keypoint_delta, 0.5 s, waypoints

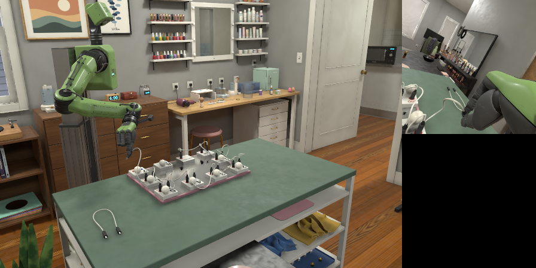R -296 436 1197, 6 88 -48, -16 -46 -87, 1, tips 13 34 126, 16 55 126, 7 44 66, -10 42 59. Base. Camera 1415, -1 29 96, 100 2 0

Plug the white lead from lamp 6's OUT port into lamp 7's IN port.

R479529556582480508569494518t503513497i501493497m500500500r500500499 B500500500
